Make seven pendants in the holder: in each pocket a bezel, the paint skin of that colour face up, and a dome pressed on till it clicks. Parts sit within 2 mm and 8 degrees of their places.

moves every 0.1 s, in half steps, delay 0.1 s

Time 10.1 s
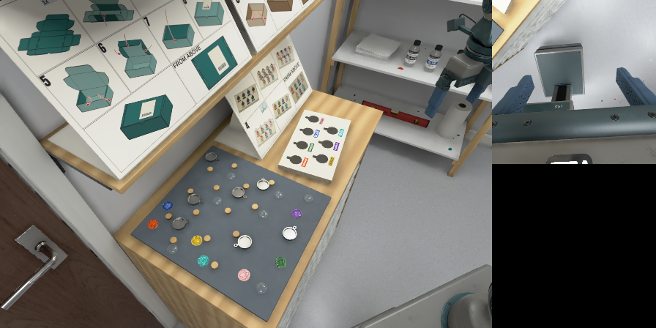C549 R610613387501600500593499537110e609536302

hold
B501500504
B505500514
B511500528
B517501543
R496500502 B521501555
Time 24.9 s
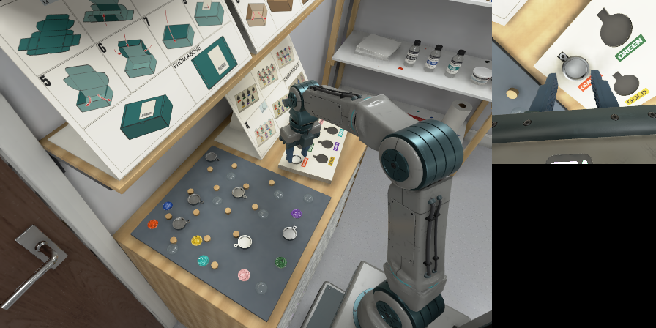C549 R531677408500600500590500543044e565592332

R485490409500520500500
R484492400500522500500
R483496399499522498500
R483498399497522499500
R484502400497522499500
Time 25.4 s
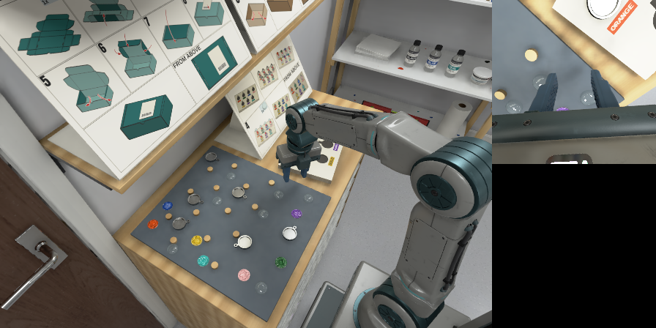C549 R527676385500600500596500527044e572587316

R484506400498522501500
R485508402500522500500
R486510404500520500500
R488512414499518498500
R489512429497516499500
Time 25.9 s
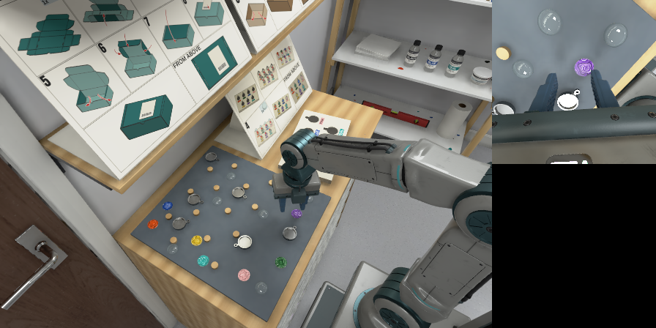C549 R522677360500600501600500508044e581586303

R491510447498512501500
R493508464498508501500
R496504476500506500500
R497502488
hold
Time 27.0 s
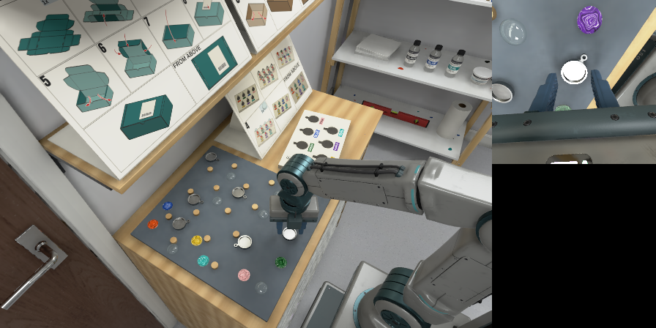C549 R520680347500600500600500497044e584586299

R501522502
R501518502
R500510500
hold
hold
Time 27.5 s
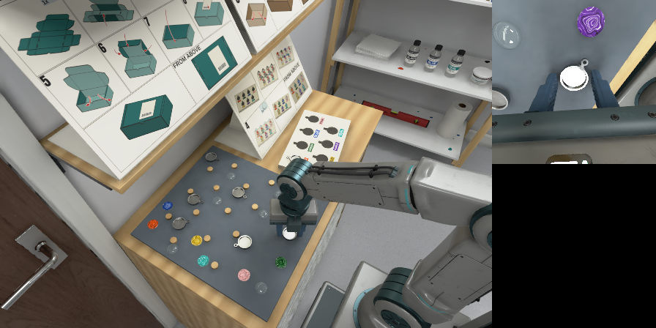C549 R520684347500600500600500497044e583586300

R500500500498500501488
hold
hold
hold
hold
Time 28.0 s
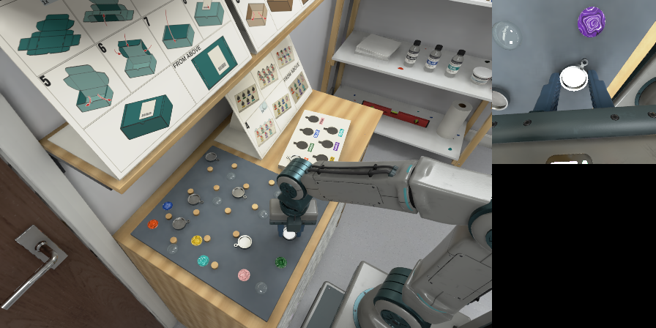C549 R520684347500600499600500497036e583586300

hold
R500484500
R501470502500498500500
R504472514500490500500
R505486528500482500490
R510492544500472500500
R512490554502466499500
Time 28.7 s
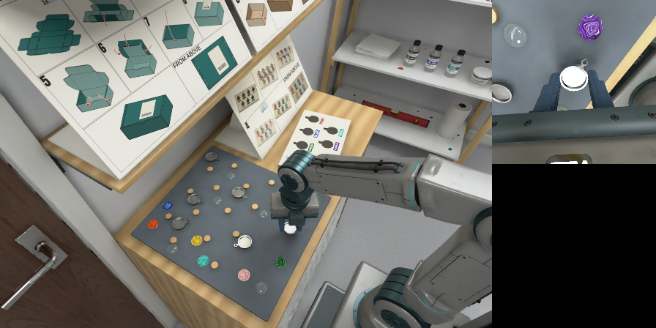C549 R521679349500600499600500504036e583586300

R512488560502462499500
R513490562500460500500
R514492564500458500500
R514492564503458501500
R513492562503460501500
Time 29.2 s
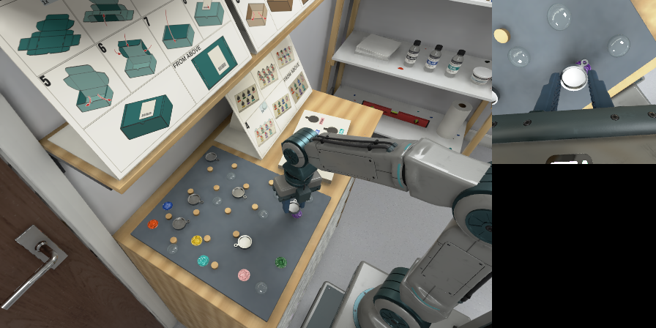C549 R524677364500600499593500536036e579586305

R514492559500460500500
R513494562500460500500
R511496563502458499500
R514496564502460499500
R513496562500460500500
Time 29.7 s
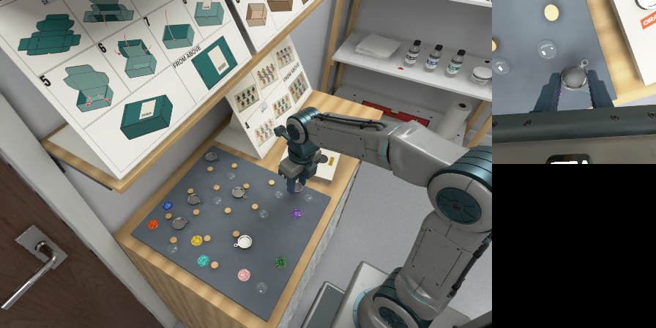C549 R527675380500600500574500567036e574587312

R513498562500460500500
R513498562500458500500
R513498562502460499500
R515500561501460502500
R515502561501460502500
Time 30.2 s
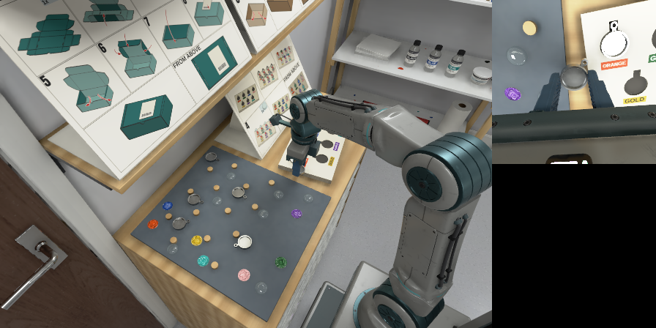C549 R531674396501600500545500589036e569589322

R513502562500458500500
R513502562502458499500
R513504562502460499500
R513504562500460500500
R512506560500460500500
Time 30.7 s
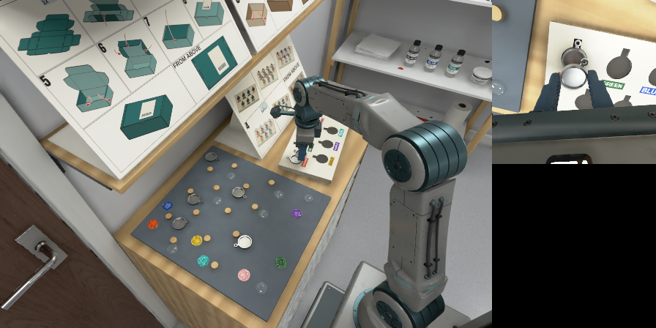C549 R535675412501600500510500599036e565592333

R512506554501464502500
R511504545503470501500
R508502536502476499500
R506502526500482500500
R503502516500490500500
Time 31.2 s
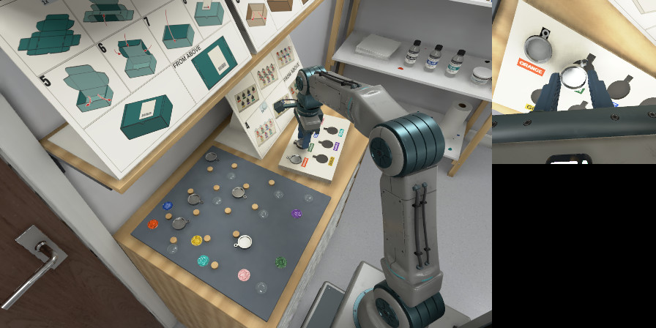C549 R538676425501600500479500598036e563597344

R502502510500496500500
R500500504500498500500
hold
hold
hold
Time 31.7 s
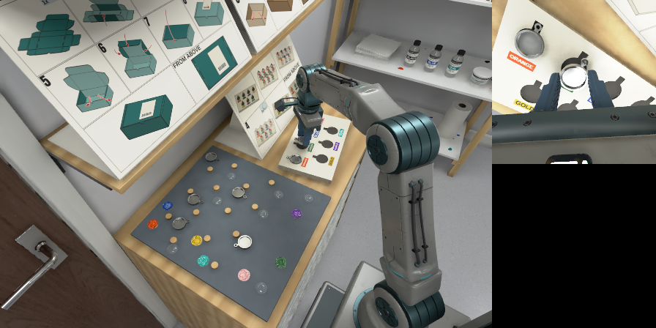C549 R538676427501600500476500597036e563598346

R500514500
R500526500502498499500
R500526500
R499516498
R499508498
R500506500
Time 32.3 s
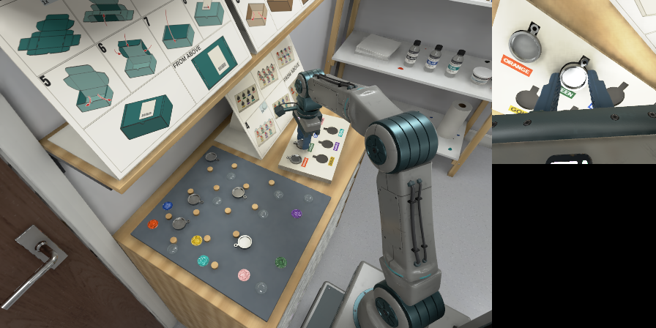C549 R538681427501600501475500597036e563598346

hold
R500502500
hold
hold
R500500500500500500510
R500500500500500500509
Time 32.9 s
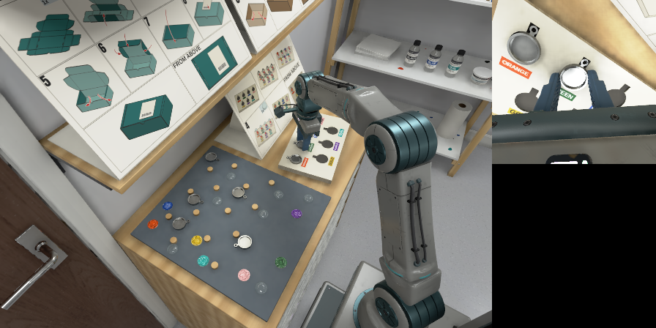C549 R538682427501600501475500597036e563599346

hold
hold
R502496499
R502484499
R497474497
R482476484
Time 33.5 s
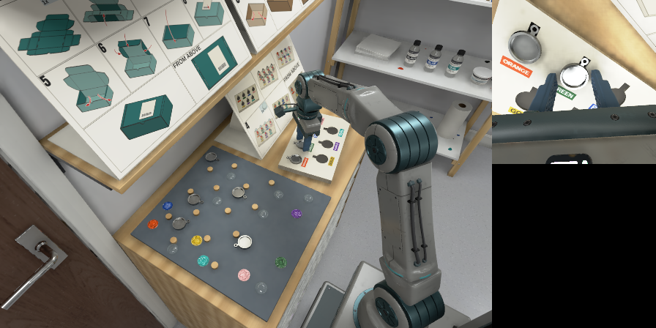C549 R538680427501600501475500597045e563598346

R463484468501502502500
R442488451499504503500
R429488439499504503500
R421492431498504501500
R420494428498506501500
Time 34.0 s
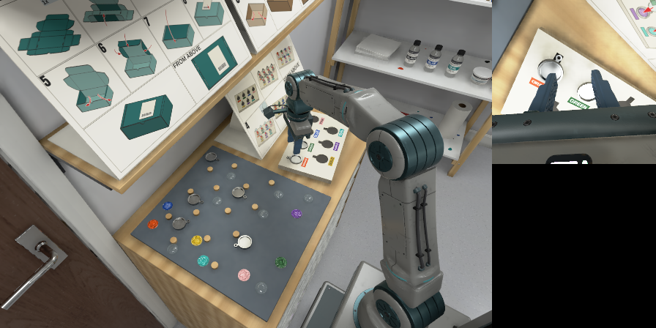C549 R527676418500600500477500597045e561596340

R418498428499506503500
R420500428499504503500
R419504426499504503500
R420508428499504503500
R420510429499504503500
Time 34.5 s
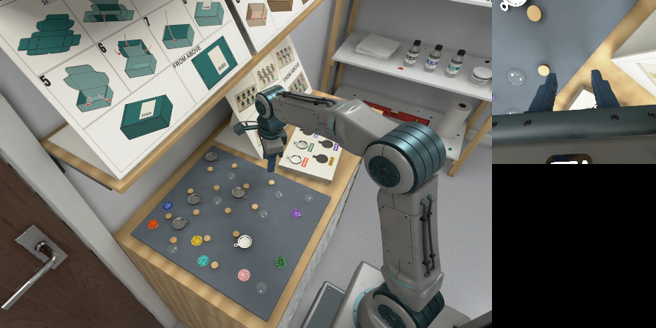C549 R506676400498600500481500598045e558594332

R424512434499504503500
R437514442498504501500
R448514455498504501500
R463510468
R475506478
